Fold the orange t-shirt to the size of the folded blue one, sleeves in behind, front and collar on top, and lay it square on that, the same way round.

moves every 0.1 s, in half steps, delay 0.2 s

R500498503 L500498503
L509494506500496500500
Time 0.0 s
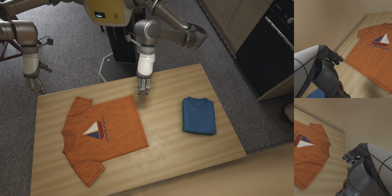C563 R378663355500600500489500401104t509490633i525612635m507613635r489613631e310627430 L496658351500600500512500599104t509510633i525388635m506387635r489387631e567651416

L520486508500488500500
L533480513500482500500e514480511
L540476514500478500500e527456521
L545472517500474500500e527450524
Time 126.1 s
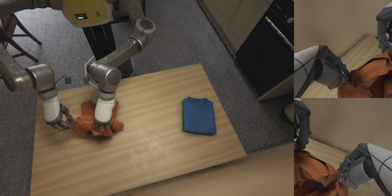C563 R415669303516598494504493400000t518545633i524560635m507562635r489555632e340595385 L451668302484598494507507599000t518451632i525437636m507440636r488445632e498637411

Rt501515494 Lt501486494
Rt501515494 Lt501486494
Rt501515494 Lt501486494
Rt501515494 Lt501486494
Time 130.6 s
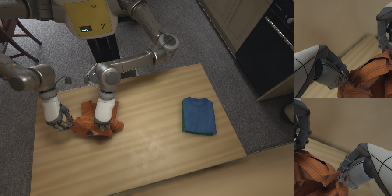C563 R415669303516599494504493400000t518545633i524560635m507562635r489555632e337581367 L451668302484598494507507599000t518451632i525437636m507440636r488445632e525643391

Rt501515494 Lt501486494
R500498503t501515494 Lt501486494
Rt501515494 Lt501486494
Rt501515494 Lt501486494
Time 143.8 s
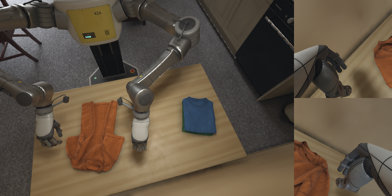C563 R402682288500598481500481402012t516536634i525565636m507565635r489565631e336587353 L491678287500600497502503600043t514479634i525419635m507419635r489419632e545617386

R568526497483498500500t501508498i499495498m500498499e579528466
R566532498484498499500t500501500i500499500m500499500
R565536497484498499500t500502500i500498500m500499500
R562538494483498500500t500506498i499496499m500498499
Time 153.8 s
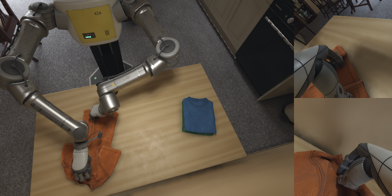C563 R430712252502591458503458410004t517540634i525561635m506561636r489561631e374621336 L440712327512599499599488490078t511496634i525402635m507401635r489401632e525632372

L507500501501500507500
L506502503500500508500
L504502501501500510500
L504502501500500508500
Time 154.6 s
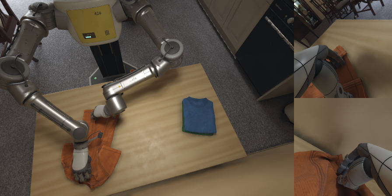C563 R430712252502591458503458410004t517540634i525561635m506561636r489561631e374621336 L442713326503600499599497490078t511496634i525402635m507401635r489401632e530637375

L493498501t501495500i500510500m500510500r500510500
L492498503499500499500t501496500i500505500m500505500r500505500
L493498504t500497500i500503500m500504500r500505500
L494498503t500501500m499500500
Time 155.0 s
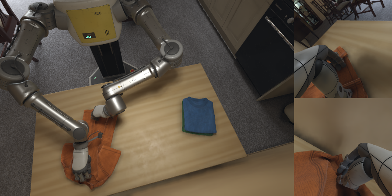C563 R430712251502591458503458410004t517540634i525561635m506561636r489561631e374621336 L441713327502600500599498489057t513486634i525413635m507413635r489411632e529638375

L494498503t500494500i500505500m500502500r500506500
L494498503t501486498i499509499m500505499r500506500
L494498503t501482498i499510499m500506499r500505500
L494498503t500489499i500507499m500506500r500506500
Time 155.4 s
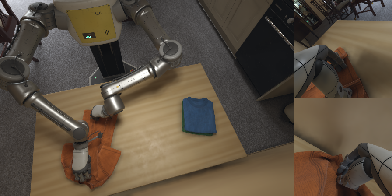C563 R430712252502591458503458410004t517540634i525561635m506561636r489561631e374621336 L440713327502600500599498489052t513484634i525417636m506416635r489417632e528637374

L496498501t498510502i501492501m500496501r500495500
Lt498513502
hold
Li500498500
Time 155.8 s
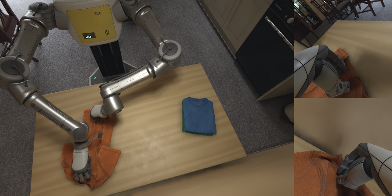C563 R430712252502591458503458410004t517540634i525561635m506561636r489561631e374621336 L438713327502600500599498490033t515472633i525424635m506421635r489422632e528637374

hold
Lt501496500i500502500m500502500r500502500
L497498503t501492500i500506500m500505500r500506500
L493498504t502490500i500509500m500508500r500509500
L492498503t502489500i500510500m500510500r500510500
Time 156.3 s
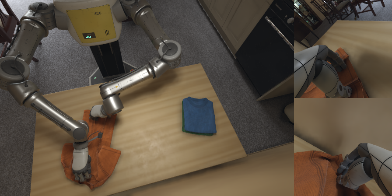C563 R430712252502591458503458410004t517540634i525561635m506561636r489561631e374621336 L438713327502600500599498489048t513481634i525417636m506417635r489416632e528637374

L493498501t502490500i500510500m500511500r500510500
L494498503499500499500t501496500m500510500
L493498504t501497500i500506500m500505500r500506499
L492498503t500497499i500503499m500501499r500505500
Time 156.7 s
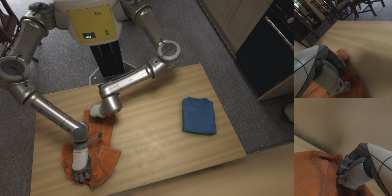C563 R430712252502591458503458410004t517540634i525561635m506561636r489561631e374621336 L437712327502600500599498490023t515468634i525429636m506428636r489428632e527637373

L493498501501500499500t501489497i499507498m500502499r500506500
L494498503t502483494i499509497m500504498r500505500
L494498503499500499500t501485495
L494500503t498508503i501495502m500498501r500497500
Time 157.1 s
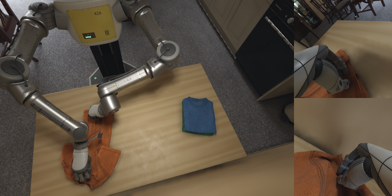C563 R430712252502591458503458410004t517540634i525561635m506561636r489561631e374621336 L435712327503600500599497489012t516463633i525436635m506433635r489436632e525637372

L493498504499500499500t498507503i500497501m500498501r499500500
L494498503500500497500t498510503i500496501m500499501r500497500
L494498503r500498500
hold
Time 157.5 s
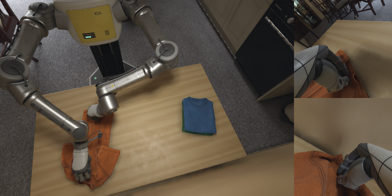C563 R430712252502591458503458410004t517540634i525561635m506561636r489561631e374621336 L434713327504600499599496489007t517459633i525437635m506435635r489436631e524637372

hold
hold
R500496503 L500500503500500494500
R499494504 L500500503499500490500
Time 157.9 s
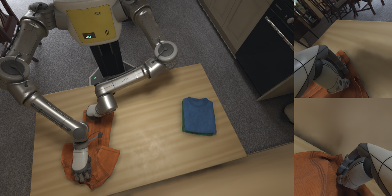C563 R430712251502591458503458410004t517540634i525561635m506561636r489561631e374621336 L433712327505600499599495489012t516463634i525435635m506435635r489435631e523636371

L500498508497500492500
R496496504 L502498518
R493498504 L502498527
R489498503 L503500531
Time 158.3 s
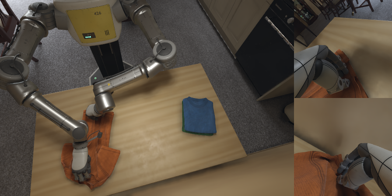C563 R430712252502591458503458410004t517540634i525561635m506561636r489561631e373621336 L434713328511599498599489489012t516463634i525435635m506435635r489434631e522634371

R484498501 L504500535e513492504
R482498502 L503498540
R480498503 L502496538
R480496503 L503498537
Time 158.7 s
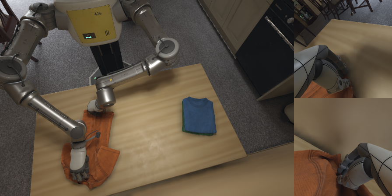C563 R427712252502591458503457410004t517540634i525561635m506561636r489561631e371620336 L434713335511599498599489490012t516463634i525435635m506435635r489434632e525632372

R480498503 L504500535
R483498503 L503500531
R486498503 L502498524
R492498503 L501498516
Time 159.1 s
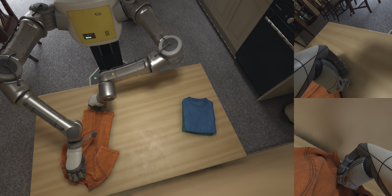C563 R422711252502591457503457410004t517540634i525561635m506561636r489561631e368620336 L435713343511599498599489489012t516463634i525435635m506435635r489434631e528631374

R496498501 L500500508
L501500504
hold
R500498503
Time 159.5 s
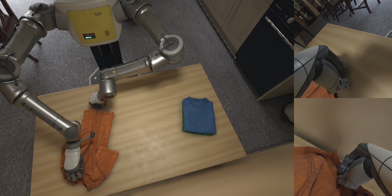C563 R421712252502591458503457410004t517540634i525561635m506561636r489561631e366619336 L435713345511599498599489490012t516463634i525435635m506435635r489434632e530631375

hold
hold
hold
R501496504
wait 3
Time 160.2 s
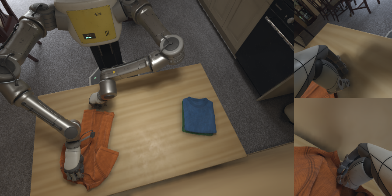C563 R421711252502591458503458410004t517540634i525561635m506561636r489561631e366619336 L435713345510599499599489489012t516463634i525435635m506435635r489434632e530631375

R501486504 L494490500t500499500r500502500
R503470508 L489482494501500501500t501496500i500503500m500504500r500505500
R499456513504500501500 L490478484501500507500r500504500
R494450514510498501500 L494478475501500510500i500504500
R485448516511498500500 L494482463t500496499i500502500m500500499
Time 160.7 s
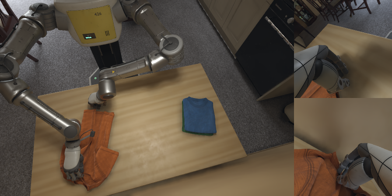C563 R421709253502590457503457410004t517540634i525561635m506561636r489561631e365617337 L434711345510599499599490489010t516462634i525436635m506436635r489437632e529630374

R472448517511500500500 L491486452500500503500t500501500i500500501m500500501e474506486
R458454520511500500500 L488492446t500499500i500501500m500500501e469506483
R449460520511498500500 L491498446t500493498i499504498m500502499
R445468519513498501500 L494506455t500501500i500501499m500501499
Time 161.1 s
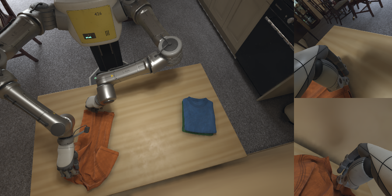C563 R418698256501593464504464407004t517540634i525561635m506561636r489561631e360607339 L432707336505600500599495489003t517458634i525439635m506438635r489439631e527631373

R445474519513498501500 L498510462t500502501i501499501m500501500
R449480517511498500500 L500514475i501498501m500500501
R455486517511498500500 L500518489
R463488514513500501500 L500518497
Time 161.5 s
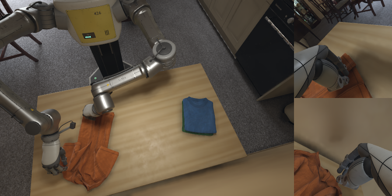C563 R406691260501596472505472404004t517540634i525561635m506561636r489561631e349599344 L431709325505600500599495489002t517458634i525440635m506440635r489439631e521634370

R473492510513500501500e492492506 L501514499
R482496507513498501500 L501510501
R492496506510498501500 L501508501
hold
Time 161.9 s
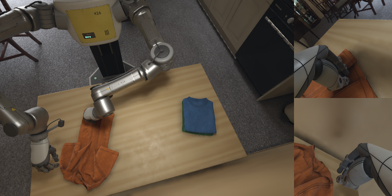C563 R398689263501598481506481402004t517540634i525561635m506561636r489561631e342595347 L431713323505600500599495489003t517459634i525440635m506440635r489439631e519637370

L501502504
Lm500499500
hold
Li500499501
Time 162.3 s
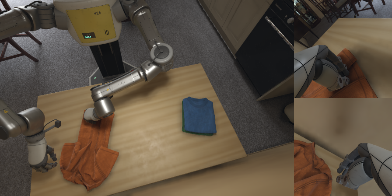C563 R396689264501599485507485401004t517540634i525561635m506561636r489561631e341595347 L430714323505600499599495489002t517459634i525440635m506440635r489439631e519638370

Lm500499501
hold
R503498503 Lm500499501
hold
L503502503i500498501m500498501
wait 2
R507504496494502500500 L501504501i500498500m501498501
R515512487489504500500
R527518481486506500500
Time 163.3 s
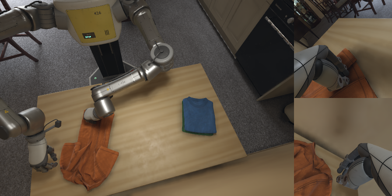C563 R397689264501599485507485401004t517540634i525561635m506561636r489561631e341595347 L431713323505600499599495489003t517459634i525440636m506440635r489439631e519638370

R535520479483506500500 L503504503i501497501
R544526476483506500500
R545528474483506500500
R541536476483506500500
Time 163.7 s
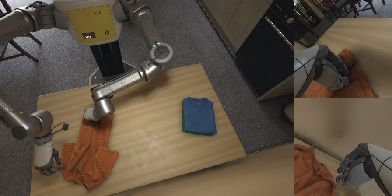C563 R402693259501597476503476403004t517540634i525561635m506561636r489561631e348599344 L431713323505600499599495489003t517459634i525440635m507440635r489439631e519638370

R535538479483506500500 Lm499499500
R525540483483506500500
R517540489483504500500
R510536496489502500500 Lm500499501
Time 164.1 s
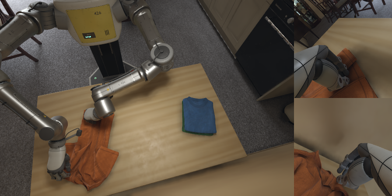C563 R410700253499594465499465406004t517540634i525561635m506561636r489561631e358608339 L431713323505600499599495489003t517459634i525440635m507439635r489439631e519638370

R504530499
R501524501
R500518503
R500510503
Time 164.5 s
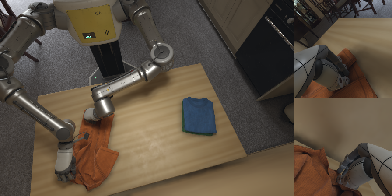C563 R413709250499591458497458409004t517540634i525561635m506561636r489561631e363616337 L431713323505600499599495489003t517459634i525440635m506439635r489439631e519638370

L501504504
L501504510
L503504517
L504504524
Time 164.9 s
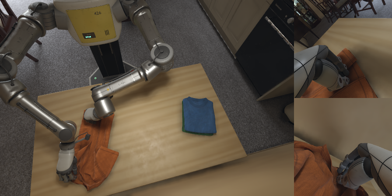C563 R413711250499590457497457410004t517540634i525561635m506561636r489561631e363618337 L431713323505600499599495489003t517459634i525440635m506439635r489439631e519638370

L504504530
L506504534e514496506
Re510502499 L506504537m501499501e516492504
L507504538
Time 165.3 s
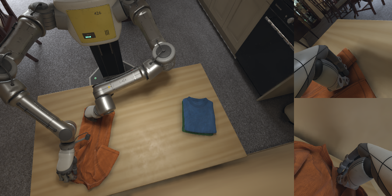C563 R413711250499590457497457410004t517540634i525561635m506561636r489561631e363618337 L431713327505600499599495489003t517459634i525440635m506439635r489439631e522637371

L506504540m501499500
L504504538
L504504535
L504504530m500499501
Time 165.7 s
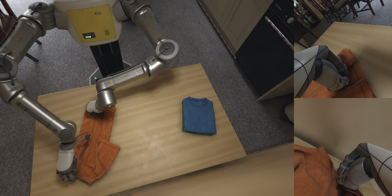C563 R413711250499590457497457410004t517540634i525561635m506561636r489561631e364618337 L432713334505600499599495489003t517459634i525440635m507440635r489439631e525635372

L504504524
L504504516i500496501m499499501
L503504508
hold
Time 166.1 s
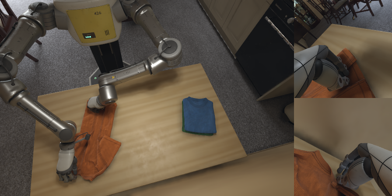C563 R413711250499590457497457410004t517540634i525561635m506561636r489561631e364618337 L433713340505600499599495489003t517459634i525440635m507440635r489439631e528634374

Li501497501m500499500
hold
hold
Li501497501
R499498501
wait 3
R500484503
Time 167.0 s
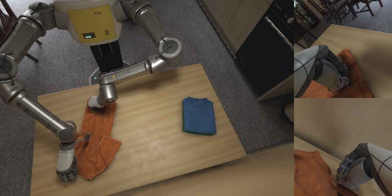C563 R413711250499590457497457410004t517540634i525561635m506561636r489561631e364618337 L433713340505600499599495489003t517459634i525439635m506439635r489439631e529634374

R503470506 Lm500500501
R506462514
R506464525
R510474538
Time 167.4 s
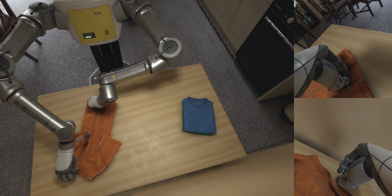C563 R413708251499590457497457410004t517540634i525561635m506561636r489561631e363615337 L433713340505600499599495489003t517459634i525439635m506440635r489439631e529634374

R514486548 Lm501499500
R514500551 Li501498501
R512514548
R509526537
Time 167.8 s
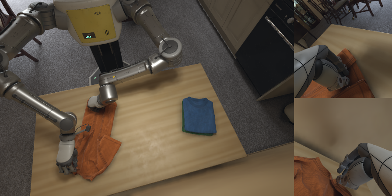C563 R415703260499590457497457410004t517540634i525561635m506561636r489561631e362610338 L433713340505600499599495489003t517459634i525439635m507440635r489439631e529634374

R504532524
R501528510
R501520499 Lm499499501
R499510490 L501504510
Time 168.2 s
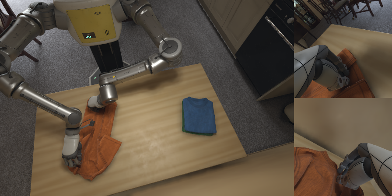C563 R417709266499590457497457410004t517540634i525561635m506561636r489561631e362612338 L433713340505600499599495489003t517459634i525440636m507440635r489439631e529634374

R496504484 L503504517
R493500479 L503504523i500497501
R491500477 L504504527
R491498477 L504504530m500499500e507496504
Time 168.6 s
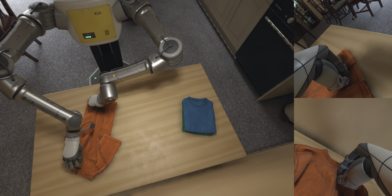C563 R416711263499591458497458409004t517540634i525561635m506561636r489561631e363614337 L433713342505600499599495489003t517459634i525440635m506440635r489439631e529634374

R490498479 L506504531e507496504
R490498479 L506504531e507498504
R489500477 L504504530
R491498477 L503504525i501496501
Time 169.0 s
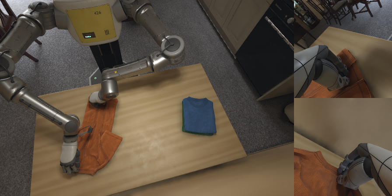C563 R414712258499591458497458409004t517540634i525561635m506561636r489561631e363616337 L434713348505600499599495489003t517459634i524440635m506440635r489439631e531632376

R493496482 L504504521m501499501
R494492486 L503504517
R494484489500500500500t500498500i500502500m500502500r500502500 L501504513
R489468497507498501500t499495500i500505500m500505500r500505500 L501504510
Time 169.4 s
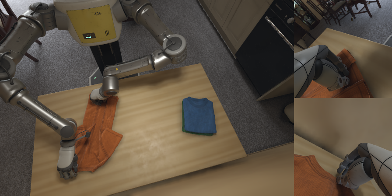C563 R412712253499591458497458409005t517540634i525561635m506561636r489561631e363617337 L434713352505600499599495489003t517459634i525439635m507439635r489439631e533632377

R482452507516496501500t499492500i500508500m500508500r500508500
R472438526518494498500t498490500i500510500m500510500r500510500e466436517 Lm500499500
R461432540518494498500t498489500i500511500m500511500r500511500e455430523
R452438548518494501500t498489500i500511500m500511500r500511500
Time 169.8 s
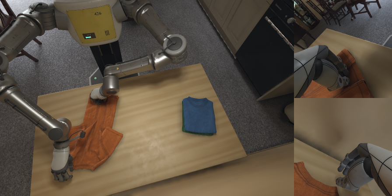C563 R409704253499593464499464407017t516534634i525567635m506568635r489568631e360612338 L434713353505600499599495489003t517459634i525439636m507440635r489439631e534632377

R448450553520494500500i500508500r500508500
R449464551520494500500m500504500
R454474547520496500500e442478527
R466484537520496500500e448500519 Lm499500501
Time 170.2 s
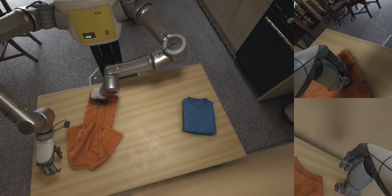C563 R399692264500597477503477403042t514522634i525580635m507580635r488581631e347597345 L434713353505600499599495489003t517459634i525439635m507439635r489439631e534632377

R475492526518494501500e462510510
R487496513513496501500
Li501497501m500499500
hold
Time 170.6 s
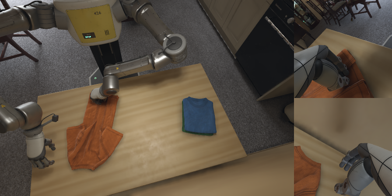C563 R392689271500599490507490401043t514521634i525581635m507581635r488581631e335594350 L434713353505600499599495489003t517459634i525440635m506440636r489439631e534632377

hold
R501502510500496500500t500502500i500499500m500498500r500498500
R503508517500492500500t501504499m500499499r500497500
R504514527501488501500t501508499i500497500m500498500r500498500
